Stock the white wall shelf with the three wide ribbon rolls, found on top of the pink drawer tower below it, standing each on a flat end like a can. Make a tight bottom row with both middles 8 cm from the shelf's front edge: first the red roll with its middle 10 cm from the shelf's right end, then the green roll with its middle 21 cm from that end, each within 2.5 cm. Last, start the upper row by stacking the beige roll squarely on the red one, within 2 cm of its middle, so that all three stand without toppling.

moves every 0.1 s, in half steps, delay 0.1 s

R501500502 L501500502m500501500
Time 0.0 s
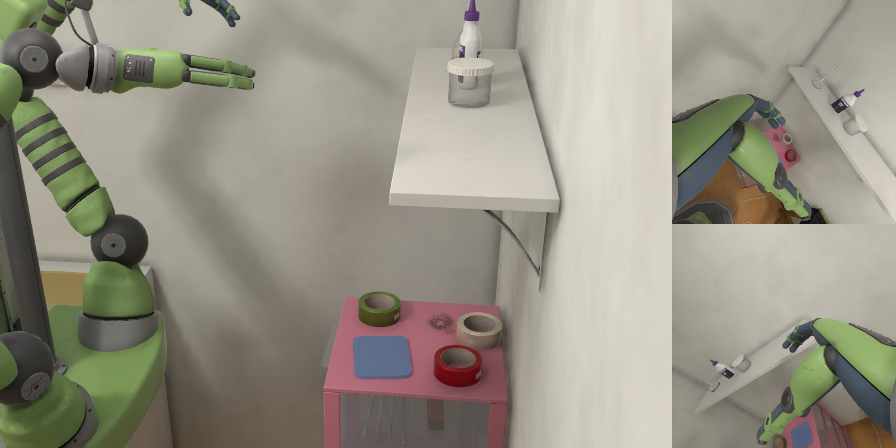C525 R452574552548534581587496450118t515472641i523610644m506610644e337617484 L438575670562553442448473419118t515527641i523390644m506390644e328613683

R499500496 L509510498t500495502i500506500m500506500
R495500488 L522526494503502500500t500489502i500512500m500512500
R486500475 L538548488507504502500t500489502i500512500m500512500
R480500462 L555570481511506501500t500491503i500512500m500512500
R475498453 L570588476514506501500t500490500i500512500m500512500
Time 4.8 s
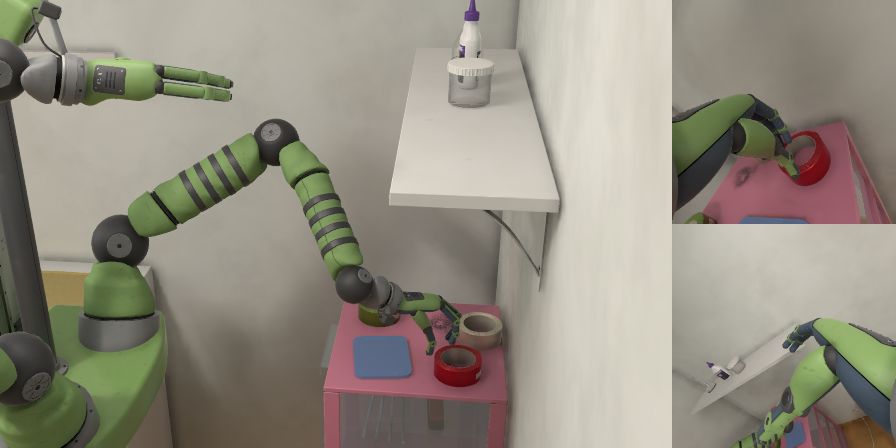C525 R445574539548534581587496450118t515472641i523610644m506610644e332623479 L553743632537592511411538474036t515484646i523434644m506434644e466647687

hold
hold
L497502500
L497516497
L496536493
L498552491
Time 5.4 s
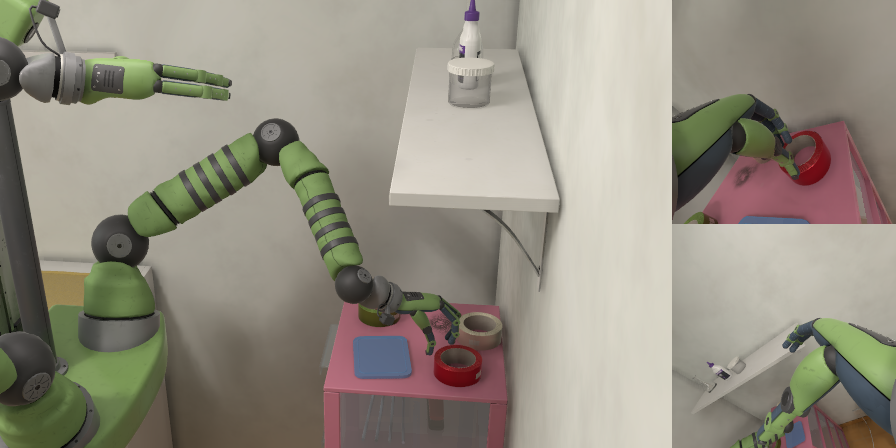C525 R445574540548534581587496450118t515472641i523610644m506610644e332623479 L553744632537592511411538474036t515484646i523434644m506434644e467649687

L498560494
L497556497
L497548500
L498528501
L498514501
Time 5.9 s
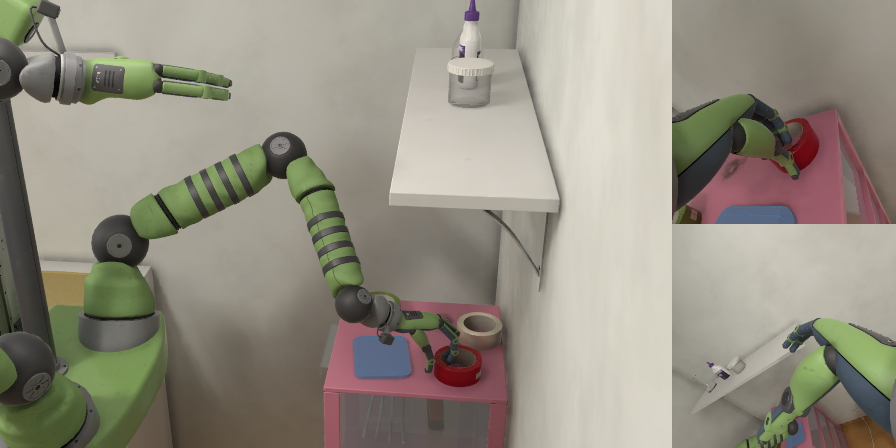C525 R445574540548534581587496450118t515472641i523610644m506610644e332623479 L553755631537592511411538474036t515484646i523434644m506434644e471656685

hold
hold
hold
Lt500497500i500503500m500503500
Lt500491500i500508500m500508500
Lt500488500i500512500m500512500
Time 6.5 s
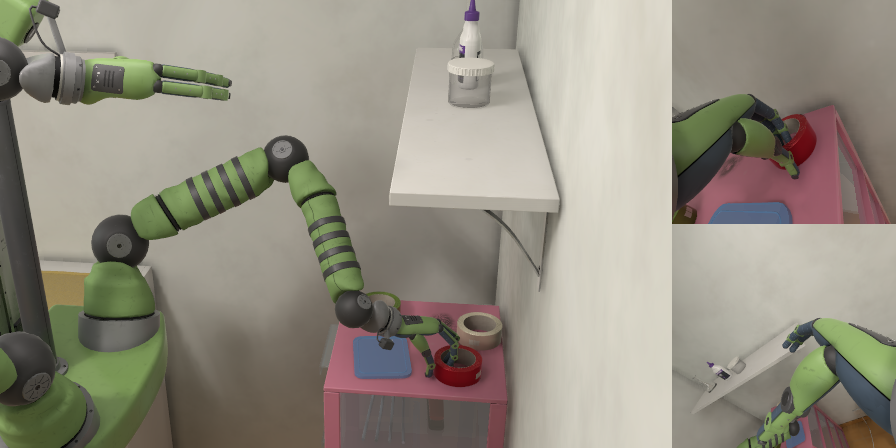C525 R445574540548534581587496450118t515472641i523610644m506610644e332623479 L553756631537592511411538474029t515481647i523437644m506437644e471656685

Lt500488500i500512500m500512500
Lt500497500i500502499m500501499
Lt500493500i499502498m500500498
Lt501486500i498505496m500501497
Lt501483500i498509496m500504498
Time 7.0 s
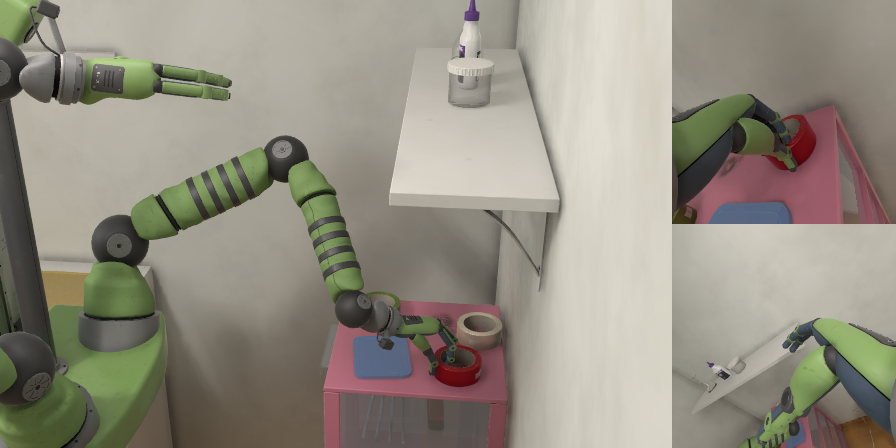C525 R445574540548534581587496450118t515472641i523610644m506610644e332623479 L553756631537592511411538474014t515472647i523444643m506442643e471656685

Lt501483499i499511496m500507498
hold
hold
hold
L498496501
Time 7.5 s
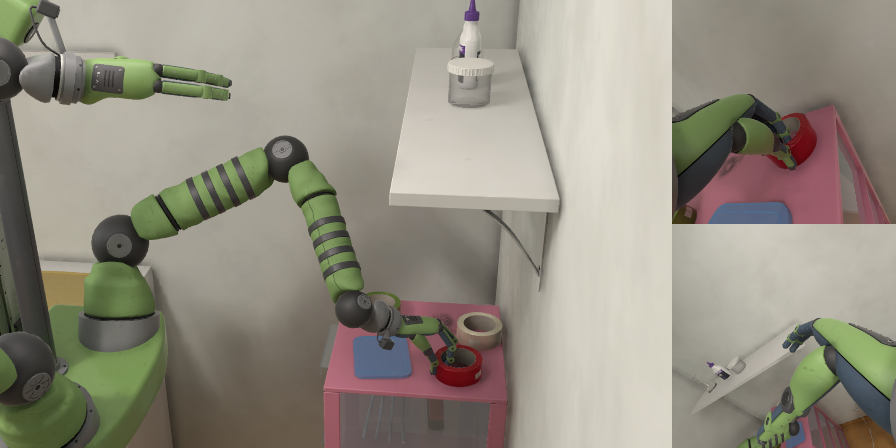C525 R445574540548534581587496450118t515472641i523610644m506610644e332623479 L553756631537592511411538474013t514471647i523445643m506443644e471656685

R498488501e506490495 L498486501e503494503
R498472501e506474495 L498470501e503478503
R497452503e506456498 L498452501e501460502
R497442503e504446502 L497440500e500446500
R495438504e503442503 L497438500e499442498
R497446503e500446500 L497446500e502448499
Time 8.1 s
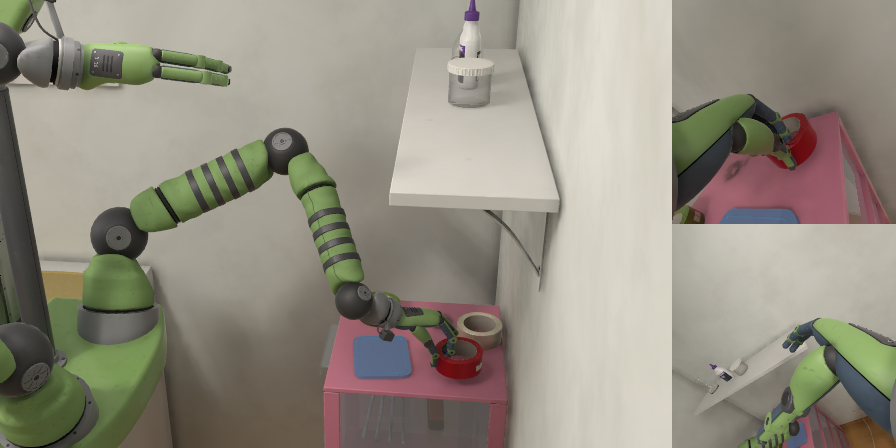C525 R445566540548534581587496450118t515472641i523610644m506610644e333615479 L553749631537592511411538474013t514471647i523445643m506443644e471648686

R496462501e497460497 L498462501e504464499
Lt503484499i498509497
hold
hold
hold
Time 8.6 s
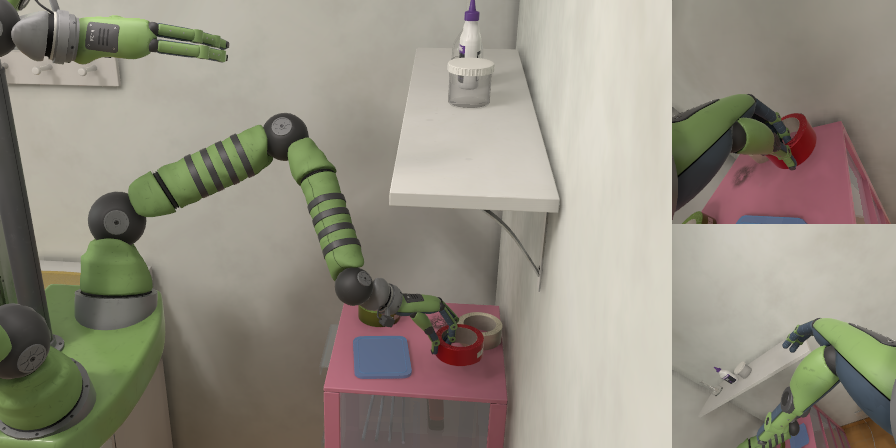C525 R445560539548534581587496450118t515472641i523610644m506610644e332610478 L553743631537592511411538474013t515471647i523444643m506443643e471644686

L492478497
R497498503 L485456492
L473428484
L460410476500502500500
L448394468500504500500
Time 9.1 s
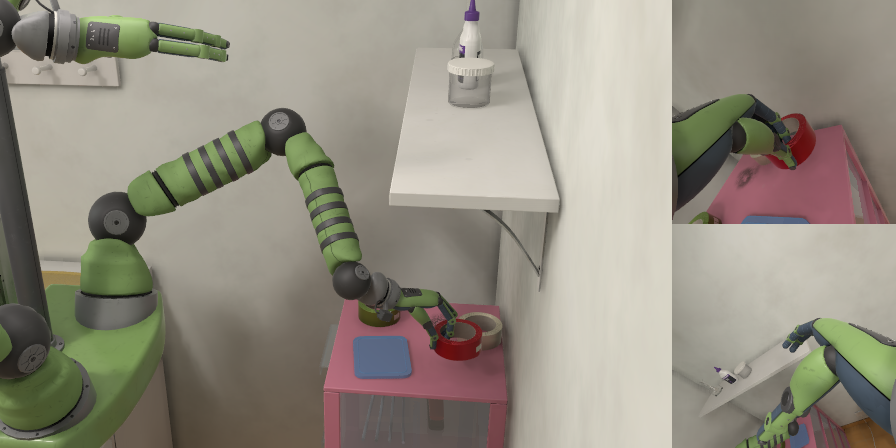C525 R445560540548534581587496450118t515472641i523610644m506610644e333610478 L550736629537592511411538474013t515471647i523444643m506443643e468637686

L440384462500508500500
L435380459501510502500
L432378459501510502500
L432380459500512500500
L431380457500512500500e433422503
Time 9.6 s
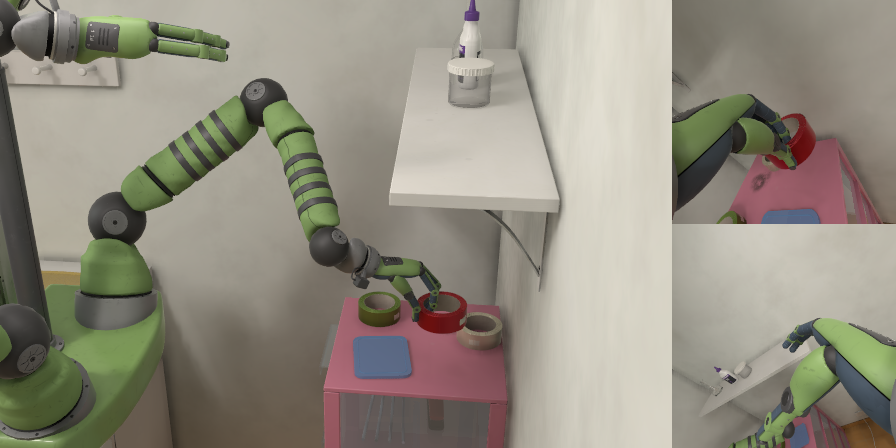C525 R445560539548534581587496450118t515472641i523610644m506610644e333610478 L538713621537592509410538479013t515471647i523444643m506443643e457619685

L431380457500514500500
L431380457500514500500
L431380457500516500500
L429380459500516500500
L431380457500516500500
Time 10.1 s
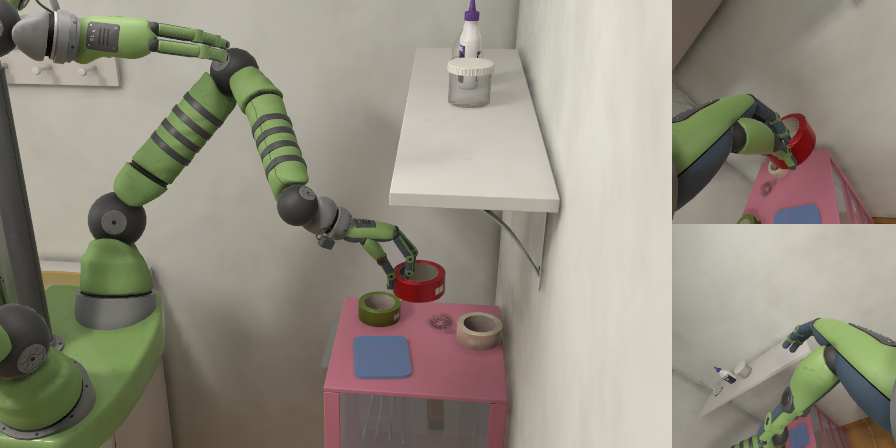C525 R445560539548534581587496450118t515472641i523610644m506610644e333610478 L525688612538592505408538488013t515471647i523444643m506443643e441604686

L431380457500516500500
L431380457500518500500e415450503
L430378460500518500500e415454506
L432378462500518500500
L434378462500516500500
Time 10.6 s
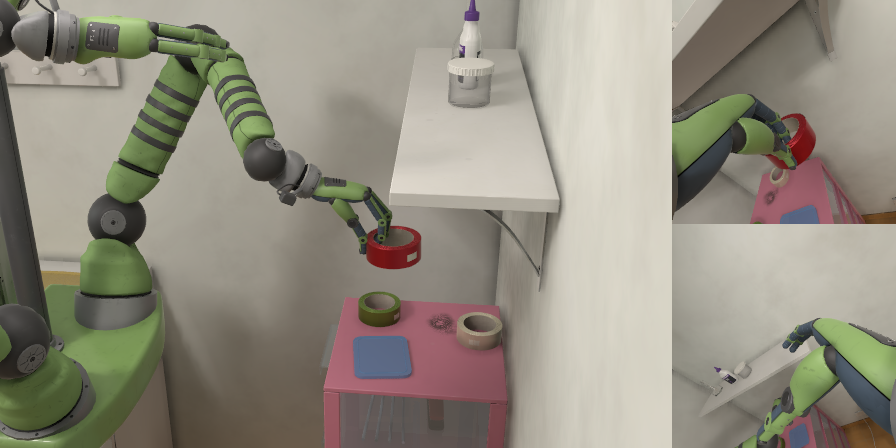C525 R445560539548534581587496450118t515472641i523610644m506610644e333610478 L511664602538592500408538500013t515471647i523444643m506443643e423593686

L436376460500518500500
L437376459500518500500
L439374461500518500500
L444374461500516500500
L449372460500516500500
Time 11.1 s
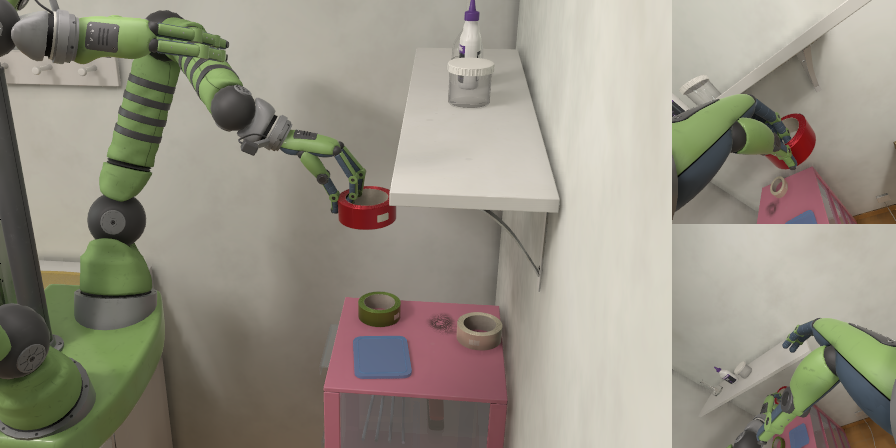C525 R445560539548534581587496450118t515472641i523610644m506610644e333610478 L498639593538592496408538511012t515471647i523444643m506443643e408587685

L453370456498516501500e492496494
L463370455498516501500e520504490
L475370450500514500500
L498374443499514498500
L523384435500512500500
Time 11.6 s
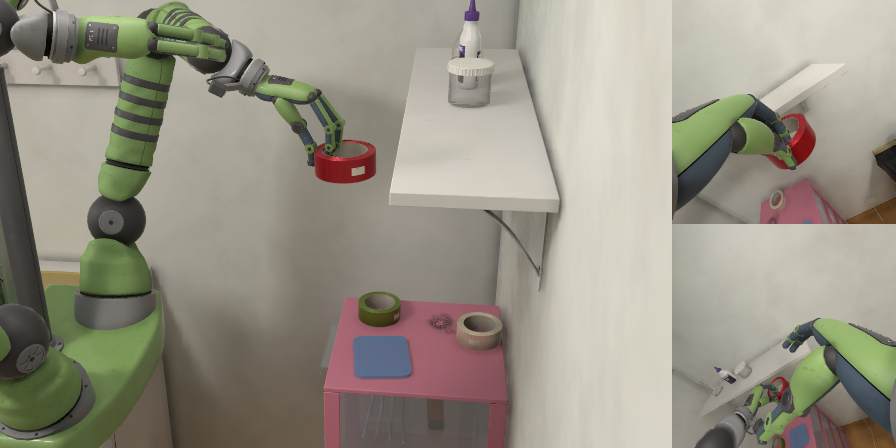C525 R445560539548534581587496450118t515472641i523610644m506610644e333610478 L490612583537592492410538521012t516471647i523444644m506443643e413588682

L554404428500512500500
L580428424500510500500
L601456424499508498500
L612476428499506498500e592546393
L613494435t501484499e580548398
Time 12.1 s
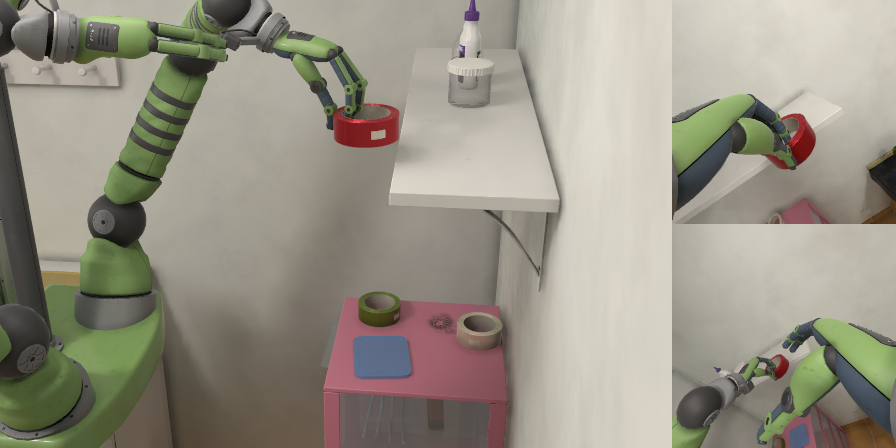C525 R445560539548534581587496450118t515472641i523610644m506610644e333610478 L504595568536593489412537528012t516471647i523444644m506443643e434595663

L610508443
L596518455
L582524466500500497500
L560524477
L543524489
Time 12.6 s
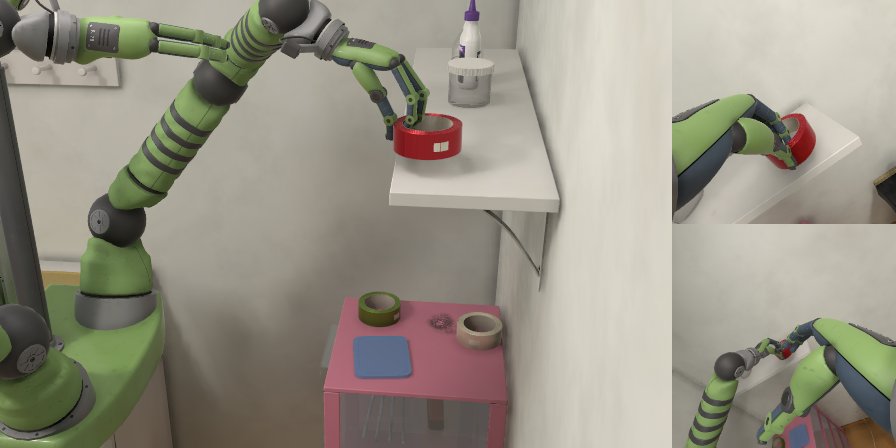C525 R445560539548534581587496450118t515472641i523610644m506610644e333610478 L525598557535593488412537529012t515471647i523444643m506443643e445603646

L523516496
hold
hold
hold
L497498503
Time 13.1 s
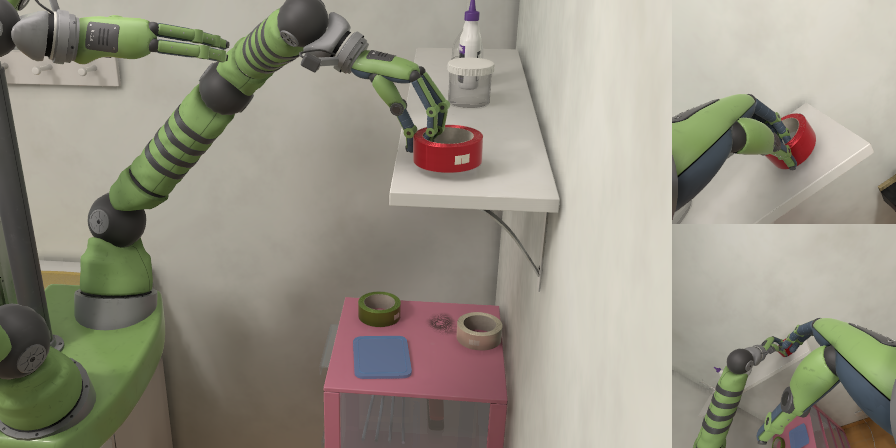C525 R445560539548534581587496450118t515472641i523610644m506610644e333610478 L529601556536592488412538529012t515471647i523444643m506443643e446605645

hold
L498500504
L498504504
L498510504
L497512503
L497512503
L497512503
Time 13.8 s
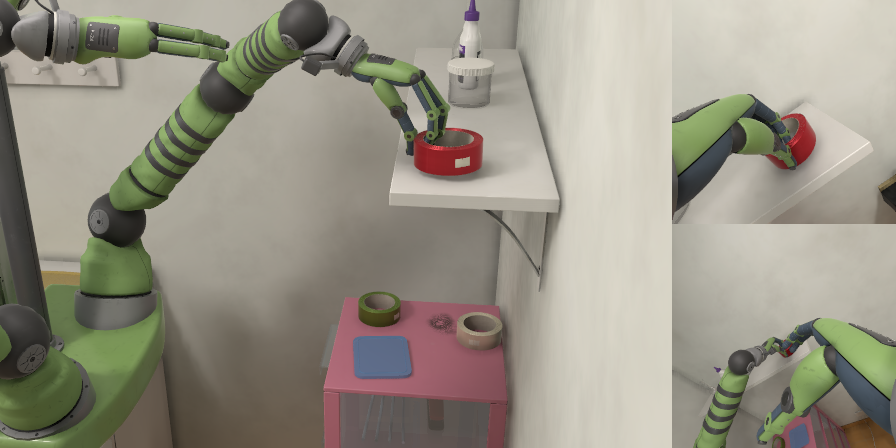C525 R445560539548534581587496450118t515472641i523610644m506610644e333610478 L530603556536592488412538529012t515471647i523444643m506443643e447605647

L498512504
L497512503
L497498503
hold
hold
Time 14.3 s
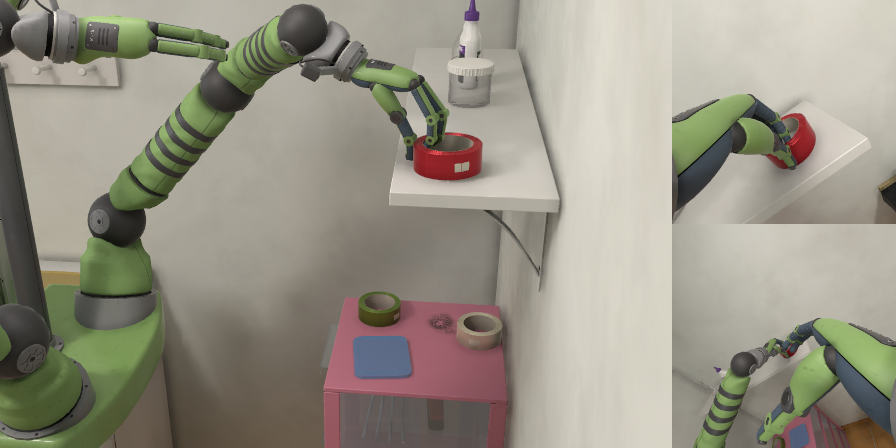C525 R445560539548534581587496450118t515472641i523610644m506610644e333610478 L529604556536592488412538529012t515471647i523444644m506443643e447604647

L498498504
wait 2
Lt501487499i499507497m499505498
Lt500494500i500503499m500502499
Lt500501500i500499500m500499500
Li500499500
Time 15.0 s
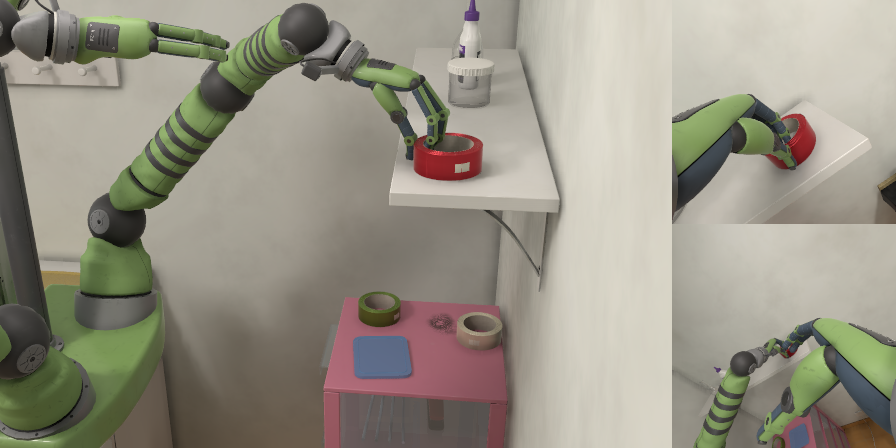C525 R445560539548534581587496450118t515472641i523610644m506610644e333610478 L530604556536592488412538529014t515472647i523444644m506443644e447605647

Lt500502500i500498500m500498500
Lt500502501i500498500m500498500
Lt500505501i500496500m500496500
Lt500509500i500493500m500493500
Li500495500m500496500
hold
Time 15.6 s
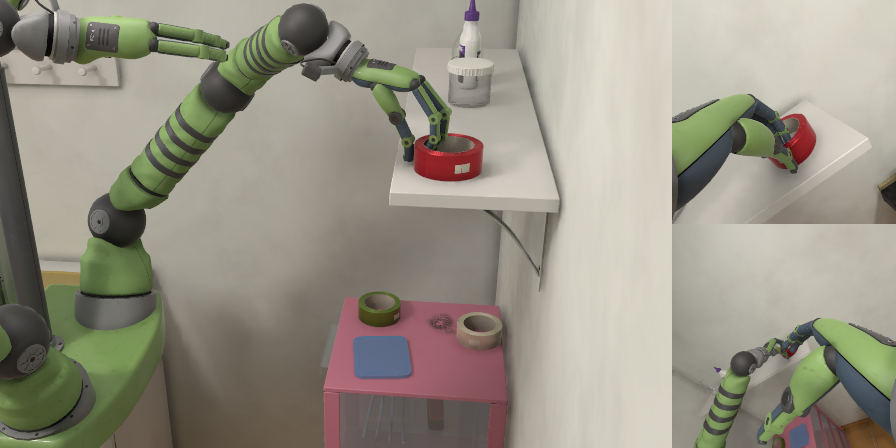C525 R445560539548534581587496450118t515472641i523610644m506610644e333610478 L530604556536592488412538529028t515479647i523437644m506436644e447604647

hold
Lt500501500
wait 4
L497498505
hold
hold
hold
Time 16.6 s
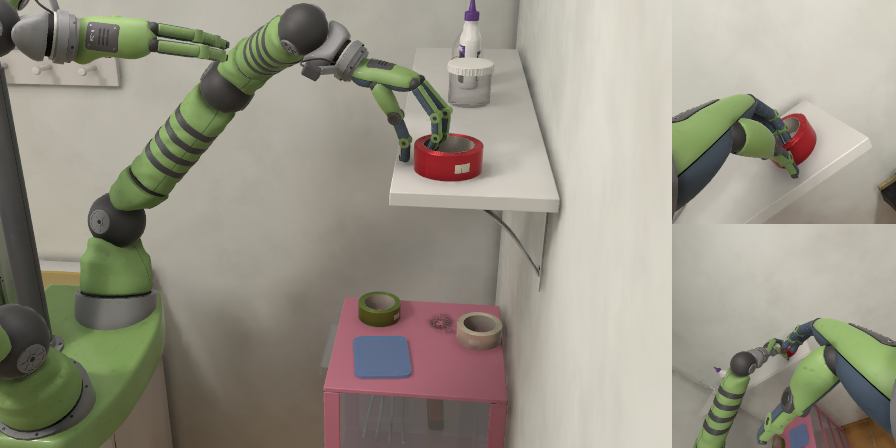C525 R445560539548534581587496450118t515472641i523610644m506610644e333610478 L530604556536592488412538529032t515483647i523436644m506435644e447604648

L494480505t500502500i500498500m500498500
L489464512
L472458532
L454464557
L435480584500498500500
L425500603500494500500e444458624
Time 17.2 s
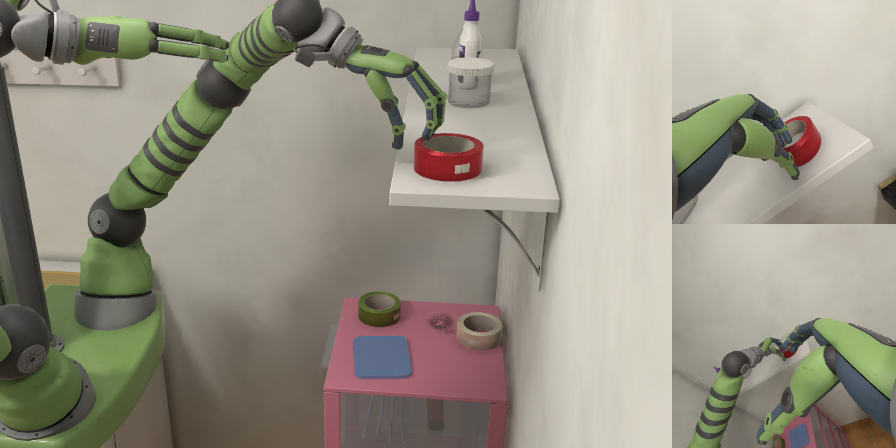C525 R445560539548534581587496450118t515472641i523610644m506610644e333610478 L525598561536592488412538529036t515485647i523434644m506433644e442600654

L420522612498490501500e429458631
L425540614498486501500
L432558613500482503500
L442572610501480502500
L455586606501478502500
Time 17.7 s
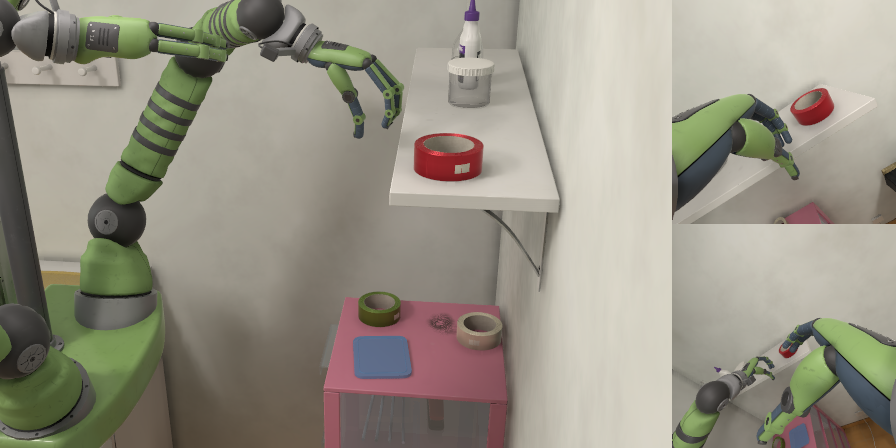C525 R445560539548534581587496450118t515472641i523610644m506610644e333610478 L511605583538592491410539521036t515485647i523434644m506433644e424591679

L466596601501478502500
L479604598500476503500
L487608594500476503500
L494612590500474503500
L499612586501474502500
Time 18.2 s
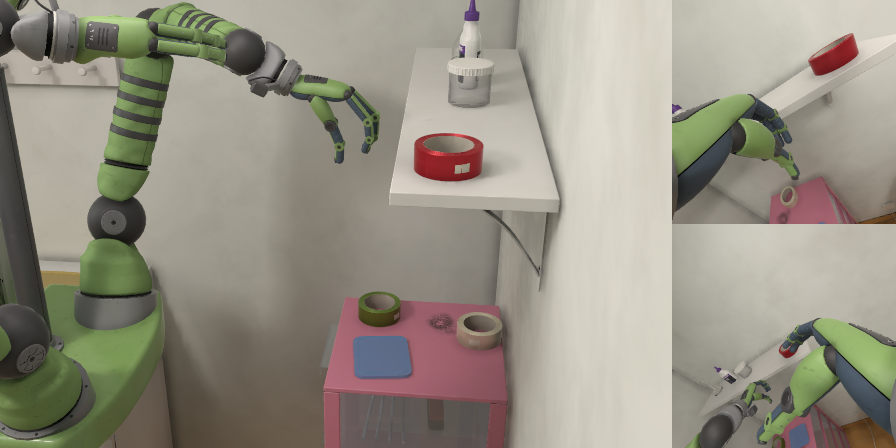C525 R445560539548534581587496450118t515472641i523610644m506610644e333610478 L505625604538592497408538506036t515485647i523434644m506433644e402586686

L503614585501472502500
L507614584501472502500
L509614586500470500500
L510614584498470501500
L510614584500472500500
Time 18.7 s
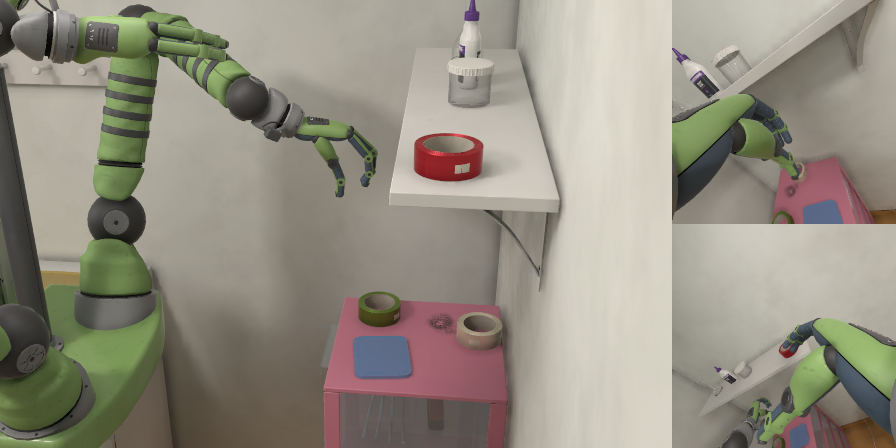C525 R445560539548534581587496450118t515472641i523610644m506610644e333610478 L506649621537593505408538488036t515485647i523434644m506433644e399586687

L511614586501472502500e544514517
L513612587501472502500e553518520
L513610587500472500500e559524525
L513608590500472500500
L511608591500472500500
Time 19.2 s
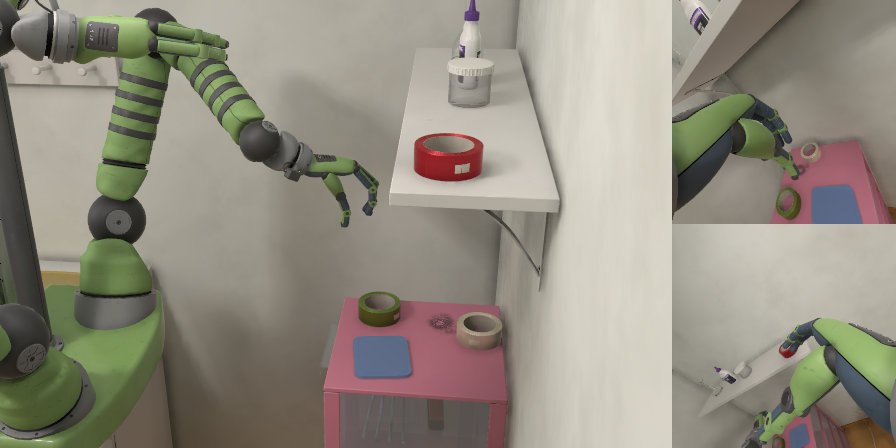C525 R445560539548534581587496450118t515472641i523610644m506610644e333610478 L509672639535593512412537469036t515485647i523434644m506433644e409589691

L512606593500474500500
L512606593500474500500
L514606594500476500500
L512606593500478500500
L511606594501478502500
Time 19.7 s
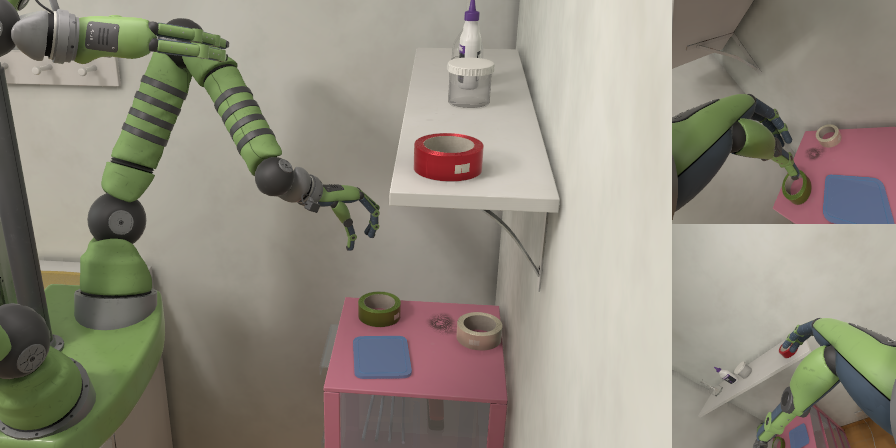C525 R445560540548534581587496450118t515472641i523610644m506610644e333610478 L512694659532593518419537454036t515485647i523434644m506433644e423597697

L510608593501480502500
L510610590500482500500
L510612587500484500500e563570548
L509612580
L506610574500494500500
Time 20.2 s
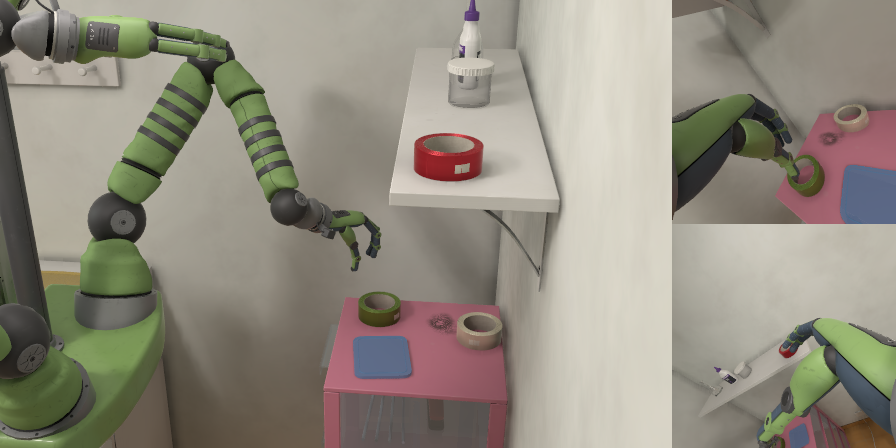C525 R445560540548534581587496450118t515472641i523610644m506610644e333610478 L514717677529593522426536443036t515485647i523434644m506433644e436610706

L505604560
L503594546
L501580528
L499564517
L498540507
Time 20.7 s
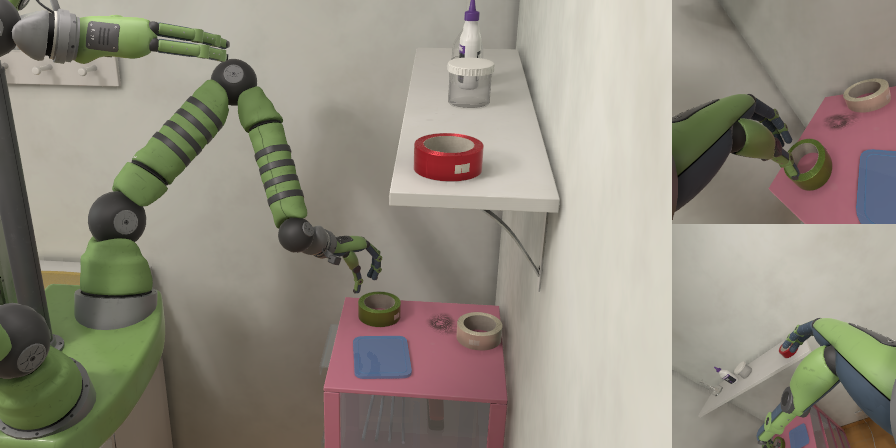C525 R445560540548534581587496450118t515472641i523610644m506610644e333610478 L515737688528593522427536442036t515485647i523434644m506433644e445624713

hold
L498504501
hold
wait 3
L500498497
hold
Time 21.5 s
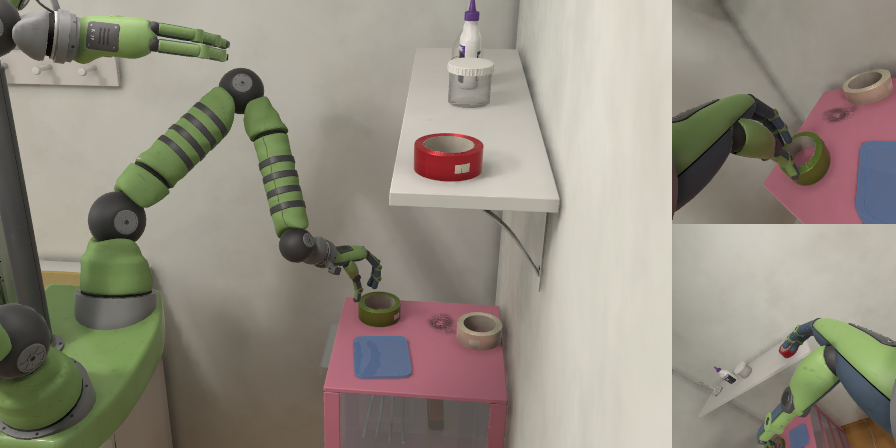C525 R445560540548534581587496450118t515472641i523610644m506610644e333610478 L515741688528593523427536442036t515485647i523434644m506433644e446626713

hold
hold
hold
L499520498
L502542496
L502562496
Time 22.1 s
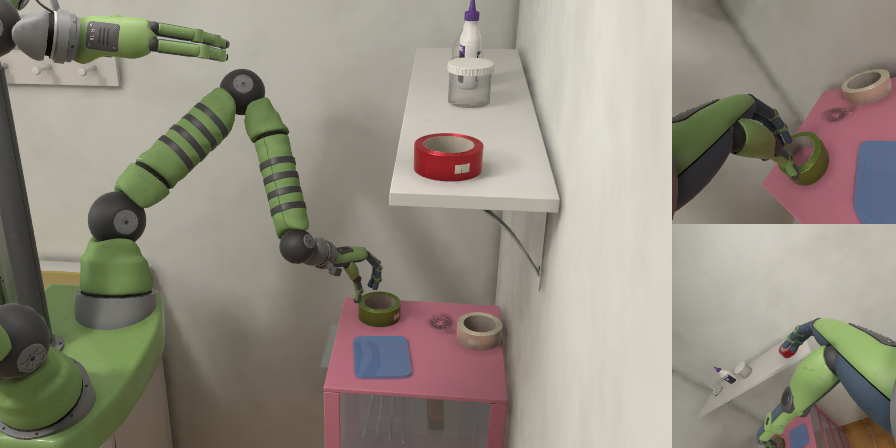C525 R445560540548534581587496450118t515472641i523610644m506610644e333610478 L515744688528593522427536442036t515485647i523434644m506433644e448628713

L502568496
L499562498
L497552500
L498532501
hold
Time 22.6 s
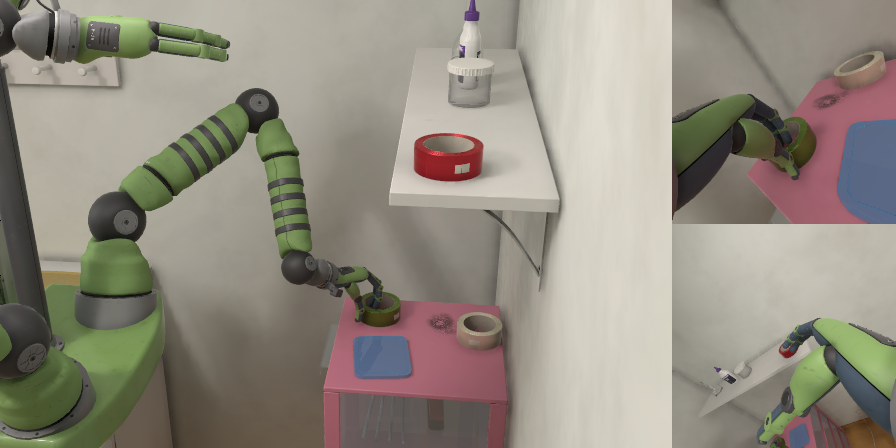C525 R445560540548534581587496450118t515472641i523610644m506610644e333610478 L516756687528593523427536442036t515485647i523434644m506433644e454639714

hold
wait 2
Lt500496500i500506500m500506500
Lt500490500i500511500m500512500
Lt500489500i500512500m500513500
Lt500489500i500507500m500506500
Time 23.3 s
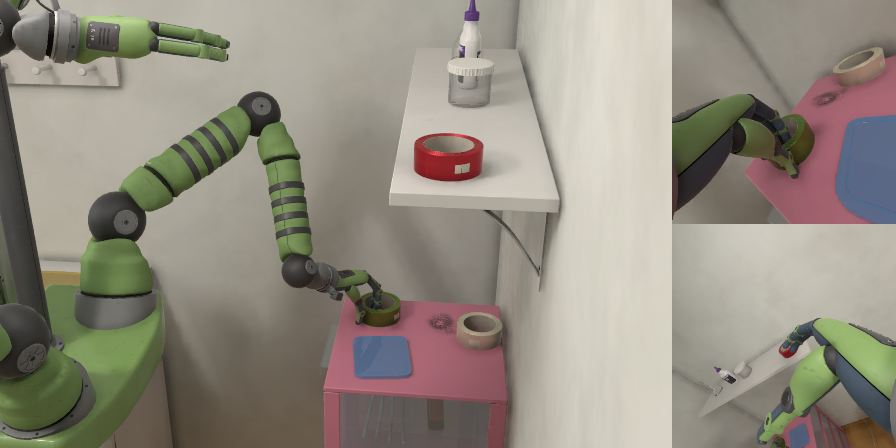C525 R445560540548534581587496450118t515472641i523610644m506610644e333610478 L516757687528593523427536442022t515479647i523441644m507442644e455640714

Lt500497500m500505500
Lt501496500i499504498m499502498
Lt501490500i498509496m499505497
Lt501482499i498511495m499506496
hold
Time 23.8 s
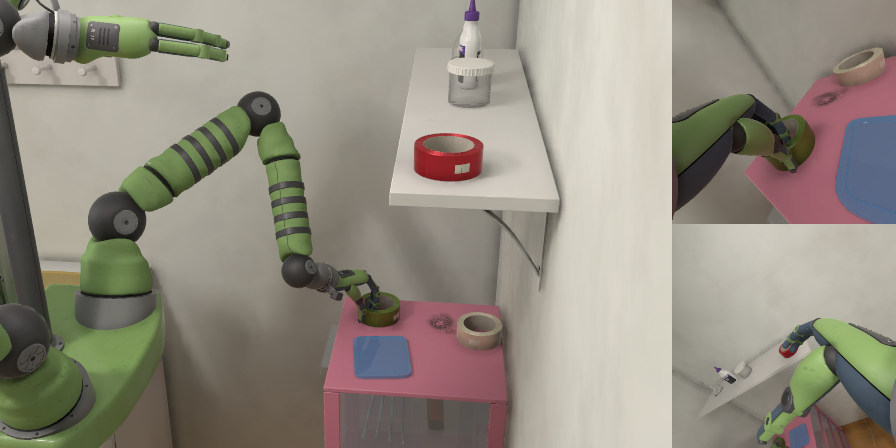C525 R445560540548534581587496450118t515472641i523610644m506610644e333610478 L516757687529593523427536442014t515475647i523446644m506446644e455640714

Lt501482499i498511496m500507497
Lt502483499
hold
hold
L497478497
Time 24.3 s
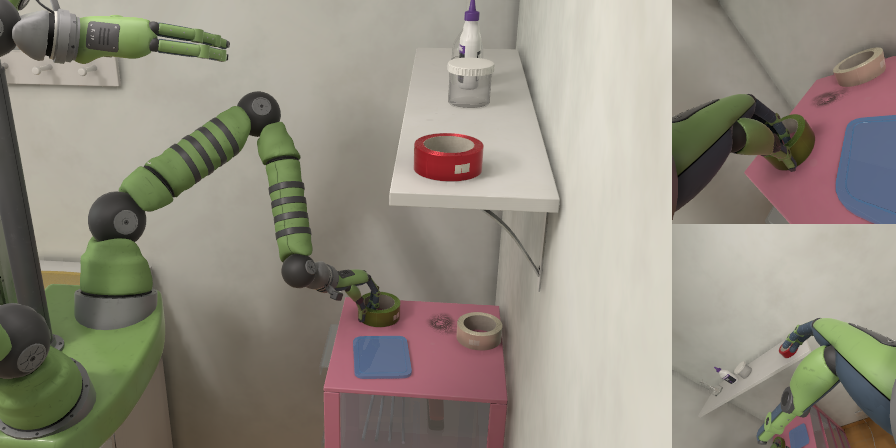C525 R445560540548534581587496450118t515472641i523610644m506610644e333610478 L516757687529593523427536442013t514473647i522446644m506446644e455640714

L495454494
L494424484
L490402474500502500500
L487384461500506500500
L483372454500510500500
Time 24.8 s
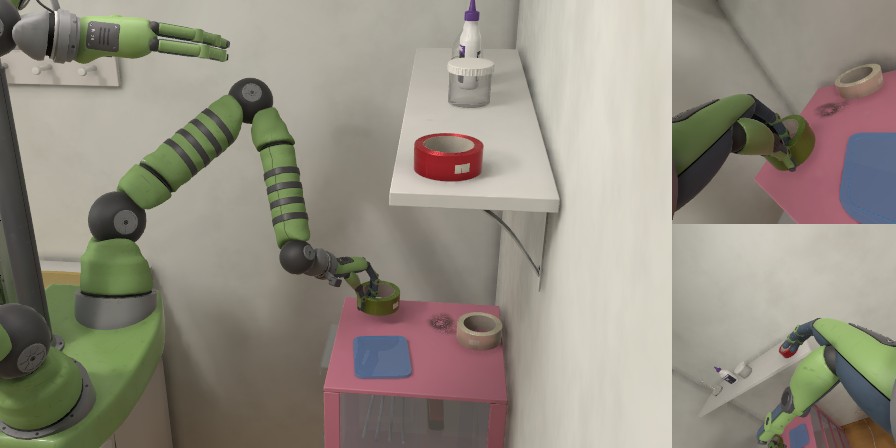C525 R445560540548534581587496450118t515472641i523610644m506610644e333610478 L515742684529593522426536443013t514473647i522446644m506446644e449627711

L481368445500514500500
L478368442500516500500e418400468
L477370438500518500500
L477372438500518500500
L477372435500518500500
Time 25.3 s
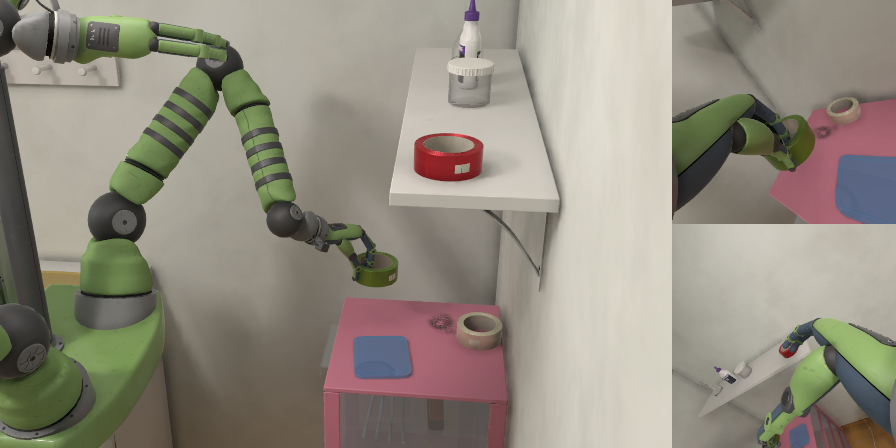C525 R445560540548534581587496450118t515472641i523610644m506610644e333610478 L511716671531593519420536451013t514473647i522446644m506446644e432606704

L476372433500518500500
L478372432500518500500
L476374433500516500500
L478374432500514500500
L475374432500514500500
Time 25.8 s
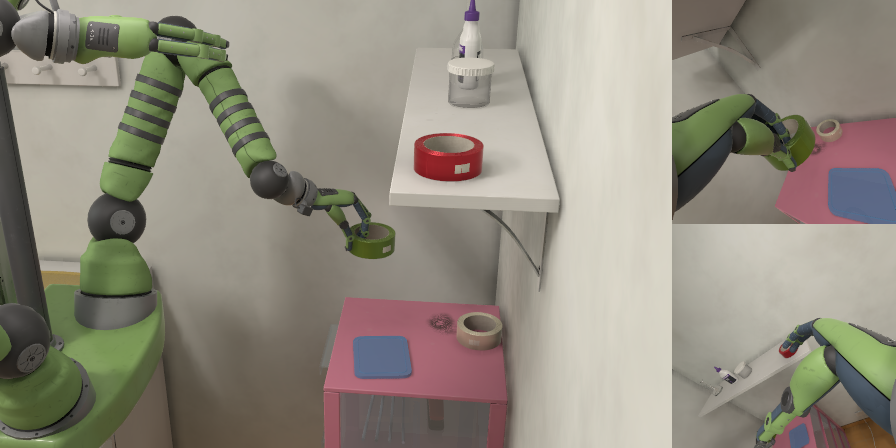C525 R445560540548534581587496450118t515472641i523610644m506610644e333610478 L507690657533593515415536461013t514473647i522446644m506446644e411591694

L476374430500512500500
L475374432500510500500
L476374430500510500500
L476374433500510500500
L476374433500510500500
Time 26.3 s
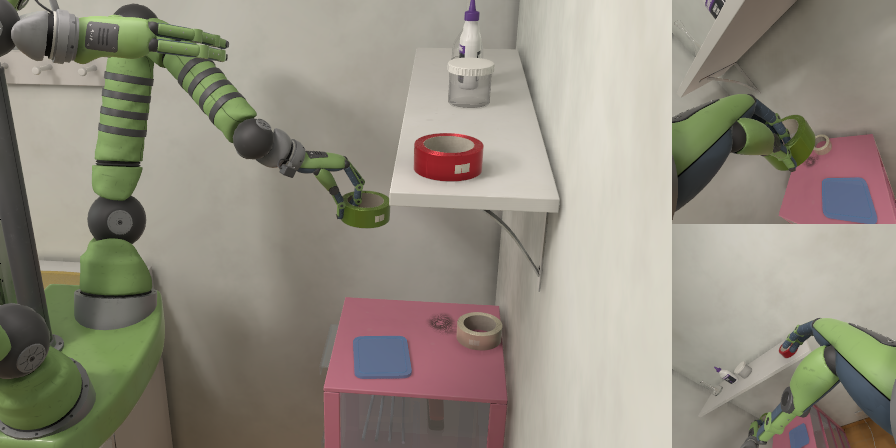C525 R445560539548534581587496450118t515472641i523610644m506610644e333610478 L503664643534593513412536468013t514473647i522446644m506446644e394585687

L475374435499512498500
L475372435499514498500t501484499
L474372437500516500500
L476372439500520500500
L475372442500524500500e471498491
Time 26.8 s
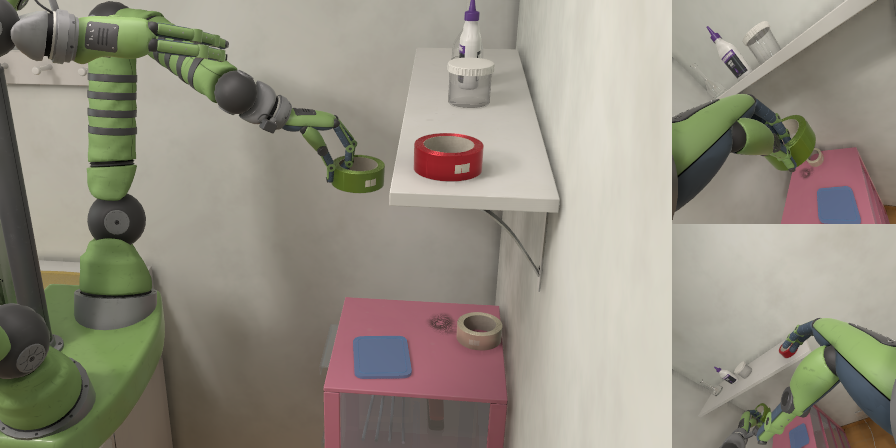C525 R445560539548534581587496450118t515472641i523610644m506610644e333610478 L498638629535593509410536477013t514473647i522446644m506446644e385583684

L478370442500526500500e478498493
L480370441500528500500e493500498
L487370440500530500500
L496374437499532498500
L514382431499532498500
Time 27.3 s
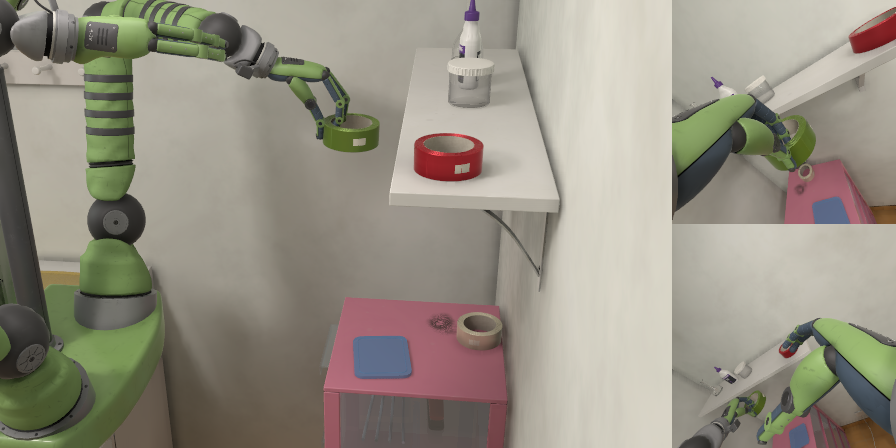C525 R445560539548534581587496450118t515472641i523610644m506610644e333610478 L494611616536593502407536496013t514473647i522446644m506446644e385583684

L535394424499530498500
L563418418500528500500
L585442415500524500500
L602468413500518500500
L611488414500512500500
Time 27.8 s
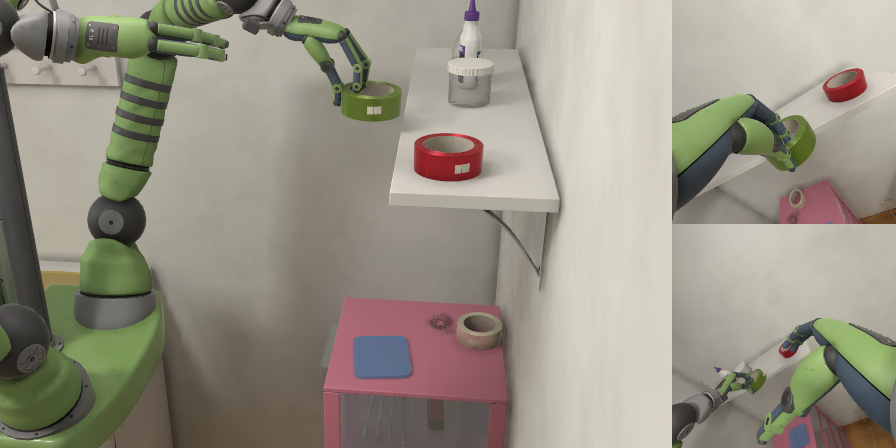C525 R445560540548534581587496450118t515472641i523610644m506610644e333610478 L507595599536593495408536514013t514473647i522446644m506446644e417589682

L609504418
L603514426499504498500
L589522441
L575528455
L556528470
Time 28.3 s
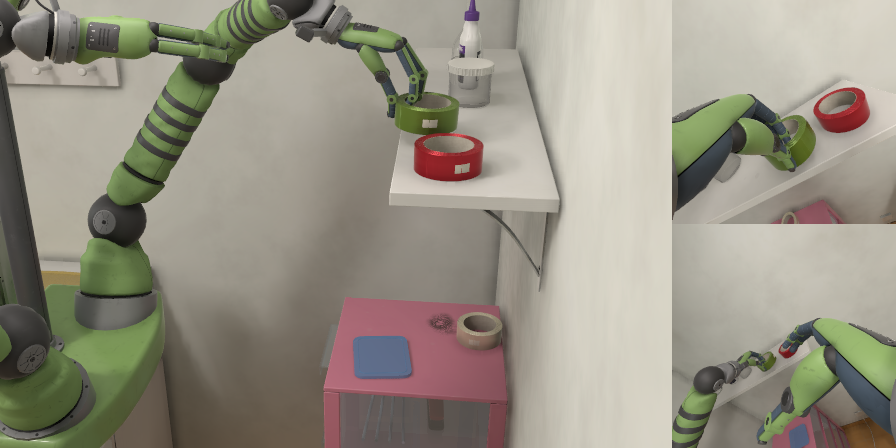C525 R445560539548534581587496450118t515472641i523610644m506610644e333610478 L528598584535593494408536516013t514473647i522446644m506446644e438597665

L541526480
L523518490
hold
hold
hold
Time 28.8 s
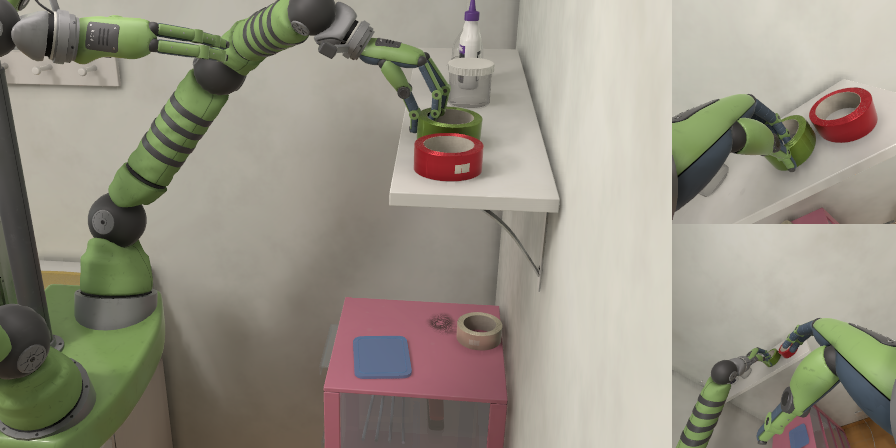C525 R445560539548534581587496450118t515472641i523610644m506610644e333610478 L534602581536593494408536516013t514473647i522446644m506446644e442600662

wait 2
L497498505
hold
L495498507
hold
L497498505
hold
